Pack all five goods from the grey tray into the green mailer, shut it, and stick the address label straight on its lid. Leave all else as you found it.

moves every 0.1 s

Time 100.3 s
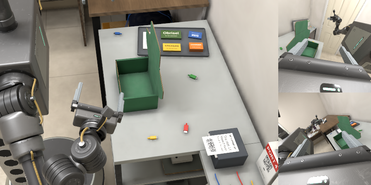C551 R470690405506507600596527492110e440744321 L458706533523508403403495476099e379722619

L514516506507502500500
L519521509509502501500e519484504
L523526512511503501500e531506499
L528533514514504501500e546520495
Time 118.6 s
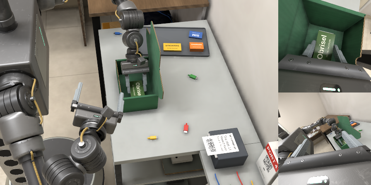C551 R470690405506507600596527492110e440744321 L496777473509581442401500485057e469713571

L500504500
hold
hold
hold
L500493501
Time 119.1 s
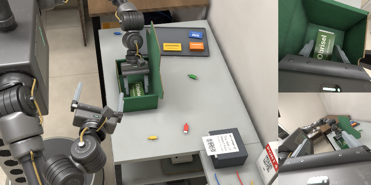C551 R470690405506507600596527492110e440744321 L496778473509581442401500485070e469713570

L500485502
L499470504
L498459507
Re500499500 L497451514500498500500e494464515
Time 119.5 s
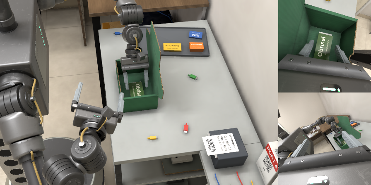C551 R470690405506507600596527492110e440744321 L496769474509581442401500485070e469707572

L496452524500496500500e488464524
L494465539500493500500
L493480552500490500500
L492493560500488500500
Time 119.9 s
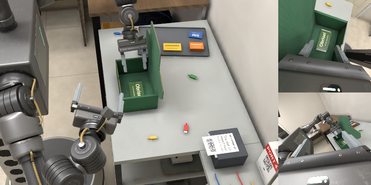C551 R470690405506507600596527492110e440744321 L495755484513581443402500478070e462697584

L491498562500488500500
L491500561500487500500
L493501560500486501500
L498502560500484501500e453499537
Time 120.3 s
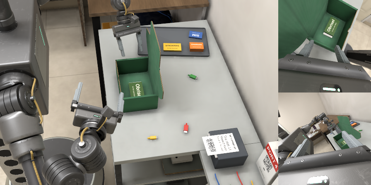C551 R470690405506507600596527492110e440744321 L491754510524581446408501460070e445698601

L504503559500482501497
L511505552500480500500
L517506544501479500500
L523507533501479500500
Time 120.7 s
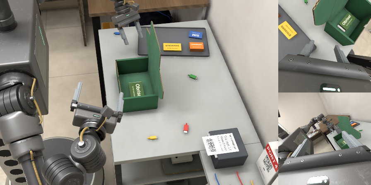C551 R470690405506507600596527492110e440744321 L494756530536581454421500439067e431699610

L528507526501479500500
L532509518500479500500
L535509513500479500500
L536510510500479500500
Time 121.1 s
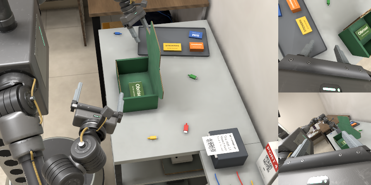C551 R470690405506507600596527492110e440744321 L506759539547581465441499419067e433700609

L536509509500479500500
L536509508500479500500
L536509508501479500500e527499481
L536509509501478500500
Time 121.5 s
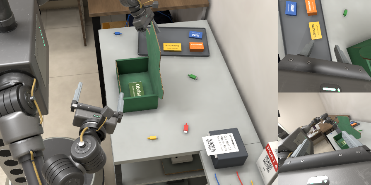C551 R470690405506507600596527492110e440744321 L519763542554582479465499406067e442701603

L535509509501479499500
L533508508500480499500
L529508508500482500500
L522505506500486500500
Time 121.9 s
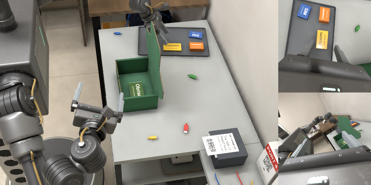C551 R470690405506507600596527492110e440744321 L531766545558581493488500401067e452702595

L514503504500492500500
L506502502500496500500
hold
hold
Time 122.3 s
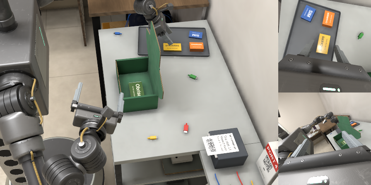C551 R470690405506507600596527492110e440744321 L536767546558582498498499400067e455703592

hold
hold
L502504500
L505509500501500500500
L509517500
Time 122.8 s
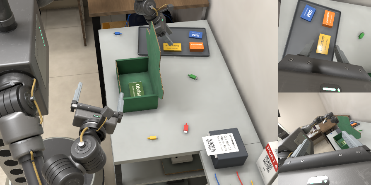C551 R470690405506507600596527492110e440744321 L536768546558582499498500400067e455703592

L511523500
L510524500
L506522500500500499487
L503517500
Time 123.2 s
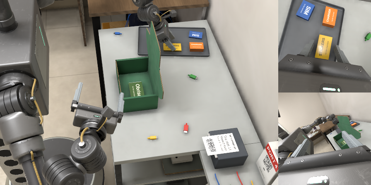C551 R470690405506507600596527492110e440744321 L540776546558582499498500400067e457708589

L500514500
L500507500
hold
hold
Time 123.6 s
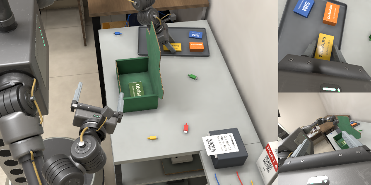C551 R470690405506507600596527492110e440744321 L540781546558581500499500400054e456711589

hold
L500500500500500500493
hold
hold
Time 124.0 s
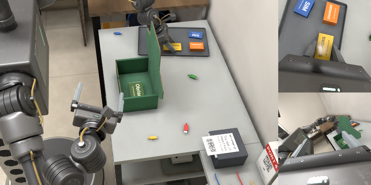C551 R470690405506507600596527492110e440744321 L540781546558581500499500400049e456711589

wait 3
L500493500500500500497
L500484500500501500500
L498468499500502500500
L494458499500504501500
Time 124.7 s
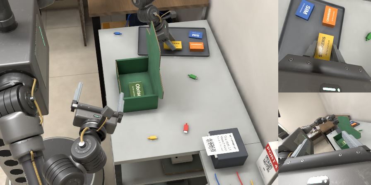C551 R470690405506507600596527492110e440744321 L540777546558581499498500400049e456708590

L483458497500509500500e489472514
L472469496500516500500e479480522
L464482496500520500500
L463488496500522501500
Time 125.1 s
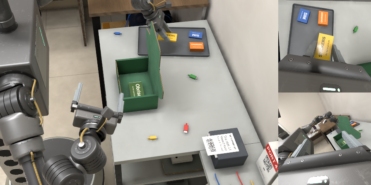C551 R470690405506507600596527492110e441745321 L531763545557581489480501402049e450700597

L463492495500522501500
L462492494500523500500
L462492494500523500500
L461493494500522500500
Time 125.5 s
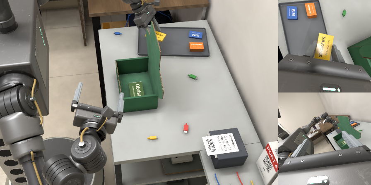C551 R470690405506507600596527492110e441744321 L519760543553581475456501410049e439700605

L461492495500522501500
L461493495499522501500
L462492493499522501500
L463493489499523501500e482495510
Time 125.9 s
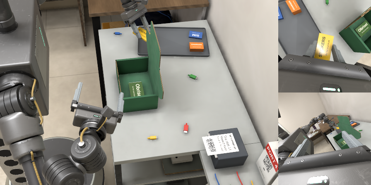C551 R470690405506507600596527492110e441745321 L504757541543582461433500426049e429699611

L467493482500522500500e492494503
L470494474500522500500e501495499
L476495461500522500500e515496493
L483496450500521501500
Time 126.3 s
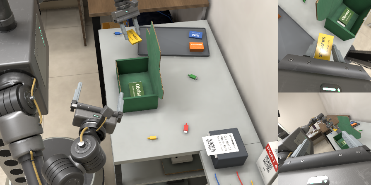C551 R470690405506507600596527492110e440744321 L491754531528582450413500451049e429697611

L492497441500518501500
L500499437500514501500
L506500437500511500500
L509501437500509500500
